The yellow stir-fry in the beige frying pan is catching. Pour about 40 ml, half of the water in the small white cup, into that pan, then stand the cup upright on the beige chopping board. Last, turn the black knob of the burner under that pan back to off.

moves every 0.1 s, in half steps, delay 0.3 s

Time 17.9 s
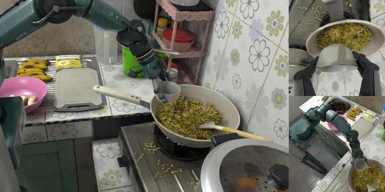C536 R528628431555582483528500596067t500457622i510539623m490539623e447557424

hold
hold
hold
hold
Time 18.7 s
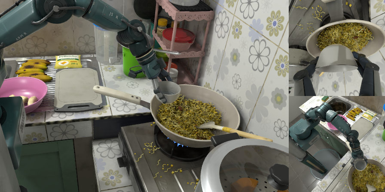C536 R528628431555582483528500596067t500457622i510539623m490539623e447557424

hold
hold
hold
hold
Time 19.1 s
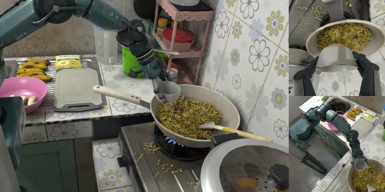C536 R528628431555582483528500596067t500457622i510539623m490539623e447557424

hold
hold
hold
hold
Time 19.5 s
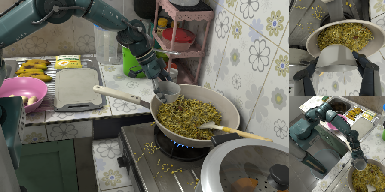C536 R528628431555582483528500596067t500457622i510539623m490539623e447557424

R495496502502498501500
R490492509500492500500
R480486522500484500500
R471480534500476500500
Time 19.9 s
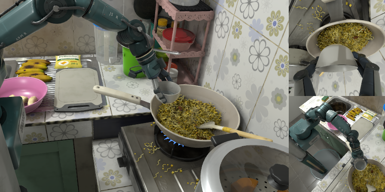C536 R528628431555582483528500596067t500457622i510539623m490539623e447557424

R464476541501470498500
R459474548500466500500
R453476552500462500500
R447484550500462500500
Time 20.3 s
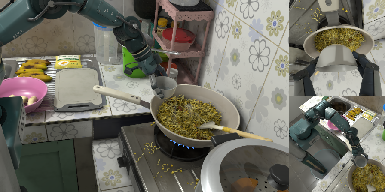C536 R525625436557582490517500599067t500457622i510539623m490539623e444554424

R439492548500464500500
R432496550500464500500
R430500549502464501500
R428504548501464503500
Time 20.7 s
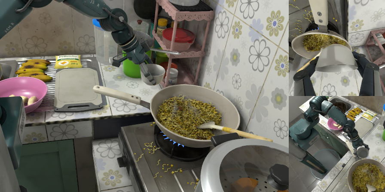C536 R514620448557582506489500599067t500457622i510539623m490539623e435547424

R428504548499464502500
R427504550500462500500
R427504550500462500500e475484503
R428504548500464500500
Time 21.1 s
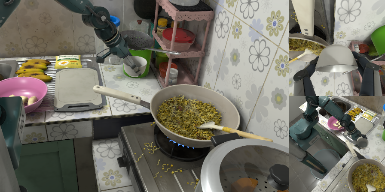C536 R499621460553582522462500593067t500457622i510539623m490539623e427542424

R426510548500466500500
R428522544499468502500e474508511
R427536541499470502500e463532515
R424546538502472501500
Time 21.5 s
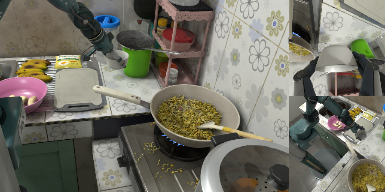C536 R483622471545582536438500578067t500457622i510539623m490539623e421539425

R425556534502476501500
R427562530500478500500
R429566531500480500500e464570498
R433568531500482500500e467576497
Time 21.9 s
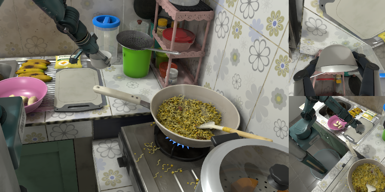C536 R466630481536582545422500562067t500457622i510539623m490539623e414544428

R442568526500486500500
R457568521500490500500
R473568513500494500500
R486560507
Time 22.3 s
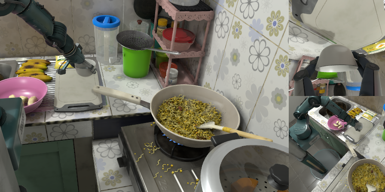C536 R450644489528582550413500549067t500457622i510539623m490539623e407559428

R492546503
R497532501
R503518499
R503508499
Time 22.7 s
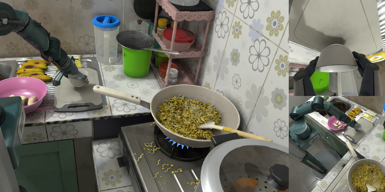C536 R443659492526582551411500545067t500457622i510539623m490539623e404573429

hold
hold
hold
Rt500514499i500488499m500488499
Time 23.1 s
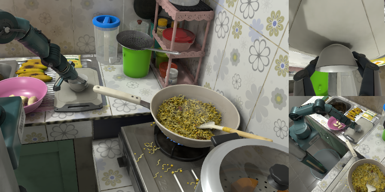C536 R442664492526582551411500545067t500457622i510539623m490539623e404578429

Rt500505500i500495500m500495500
Rt500499500i500501500m500501500
Rt500498500i500502500m500502500
Rt500497500i500503500m500503500
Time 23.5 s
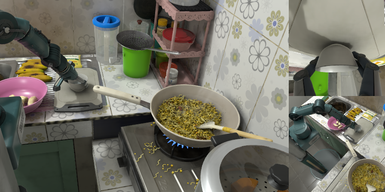C536 R442664492526582551411500545068t500457622i510539623m490539623e404578429

Rt500496500i500504500m500504500
Rt500490500i500511500m500511500
R501500498t500489500i500513500m500513500
Rt500492500
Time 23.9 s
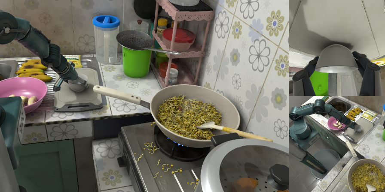C536 R442664492526582551411500545073t500455622i510542623m490542623e404578429

Rt500497500
hold
hold
hold
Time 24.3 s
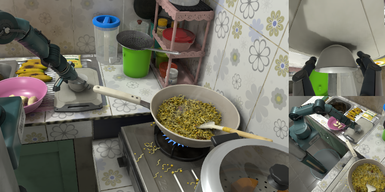C536 R442664492526582551411500545096t500444622i510554623m490554623e404578429

hold
hold
R502496496
R500490494
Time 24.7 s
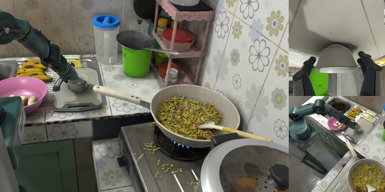C536 R442664492526582551411500545098t500443622i510555623m490555623e404578429

R496476488
R492464477
R490452468
R487444462
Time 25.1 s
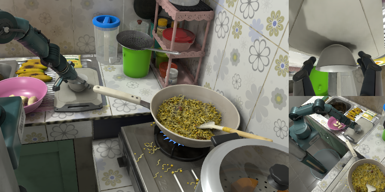C536 R442664492526582551411500545098t500443622i510555623m490555623e404577429

R489444459
R491448459500500500500
R493462469
R497478481
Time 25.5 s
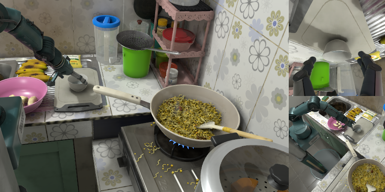C536 R439653486526582551411500545098t500443622i510555623m490555623e401567422

R501490492
hold
hold
hold
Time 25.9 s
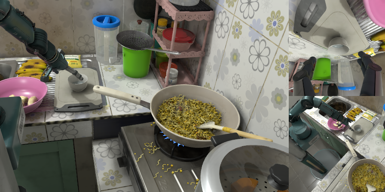C536 R437645479526582551411500545098t500443622i510555623m490555623e399559415

hold
hold
R504500500
R506500500
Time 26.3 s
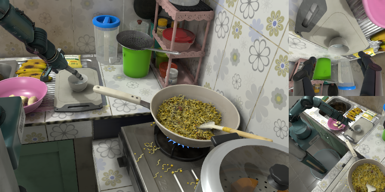C536 R437644479526582551411500545098t500443622i510555623m490555623e399559415

hold
hold
hold
hold
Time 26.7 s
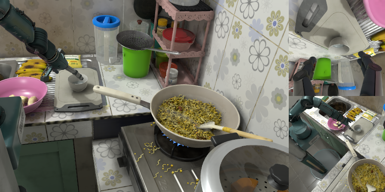C536 R438644479526582551411500545098t500443622i510555623m490555623e399559415

hold
hold
hold
hold
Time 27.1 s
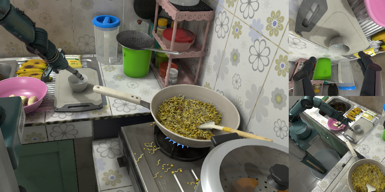C536 R438644479526582551411500545098t500443622i510555623m490555623e399559415

hold
hold
hold
hold
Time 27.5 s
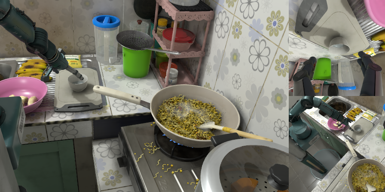C536 R438644479526582551411500545098t500443622i510555623m490555623e399559415

hold
hold
hold
hold
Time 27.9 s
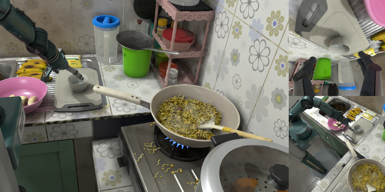C536 R438644479526582551411500545098t500443622i510555623m490555623e399559415

hold
hold
hold
hold
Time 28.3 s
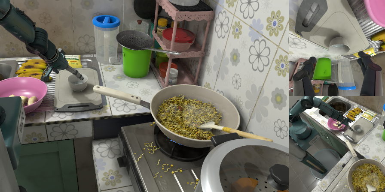C536 R438644479526582551411500545098t500443622i510555623m490555623e399559415

hold
hold
hold
hold
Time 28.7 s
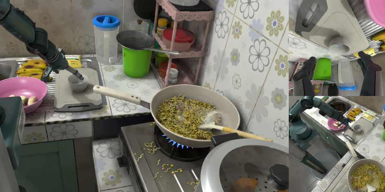C536 R438644479526582551411500545098t500443622i510555623m490555623e399559415

hold
hold
hold
hold
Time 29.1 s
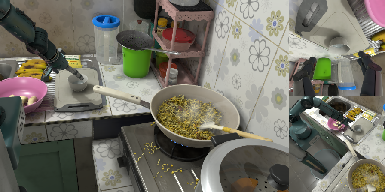C536 R438644479526582551411500545098t500443622i510555623m490555623e399559415

hold
hold
hold
hold
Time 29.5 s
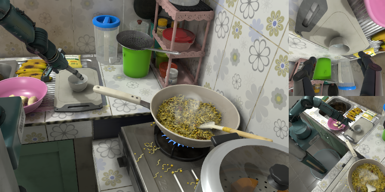C536 R438644479526582551411500545098t500443622i510555623m490555623e399559415

hold
hold
hold
hold
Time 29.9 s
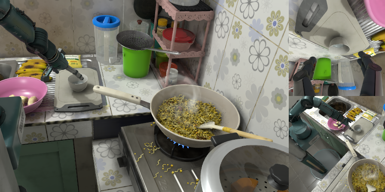C536 R438644479526582551411500545098t500443622i510555623m490555623e399559415

hold
hold
hold
hold
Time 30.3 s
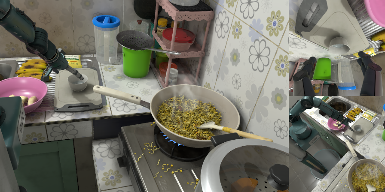C536 R438644479526582551411500545098t500443622i510555623m490555623e399559415

hold
hold
hold
hold
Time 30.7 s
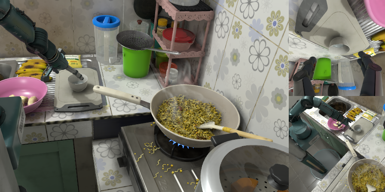C536 R438644479526582551411500545098t500443622i510555623m490555623e399559415

hold
hold
hold
hold
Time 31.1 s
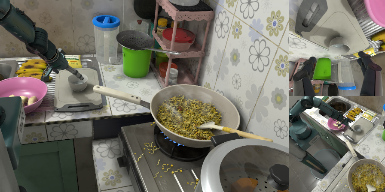C536 R438644479526582551411500545098t500443622i510555623m490555623e399559415

hold
hold
hold
hold
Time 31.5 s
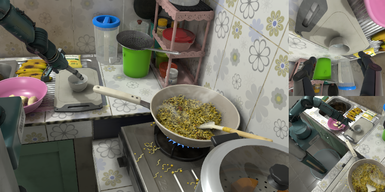C536 R438644479526582551411500545098t500443622i510555623m490555623e399559415

hold
hold
hold
hold
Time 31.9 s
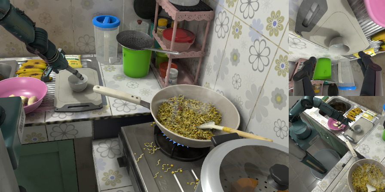C536 R438644479526582551411500545098t500443622i510555623m490555623e399559415

hold
hold
hold
hold
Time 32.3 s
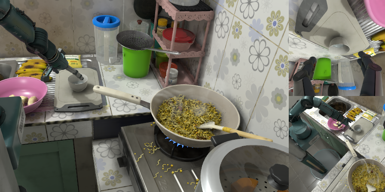C536 R438644479526582551411500545098t500443622i510555623m490555623e399559415

hold
hold
hold
hold
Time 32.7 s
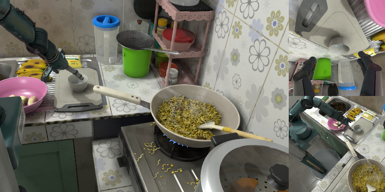C536 R438644479526582551411500545098t500443622i510555623m490555623e399559415

hold
R505500489501502498500t500507500i500495500m500495500
R508502475500506496500t500513500i500488500m500488500
R511504453497512490500t500512500
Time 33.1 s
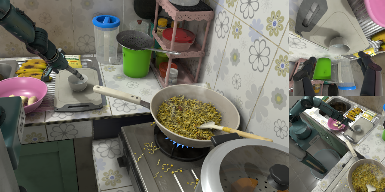C536 R438644479526582551411500545098t500443622i510555623m490555623e399559415

R517508433496516488500t500508500i500489500m500489500
R520510424495518485500t500505500i500489500m500489500
R522512427495518485500t500504500i500488500m500488500
R522516427494518482500t500505500i500488500m500488500
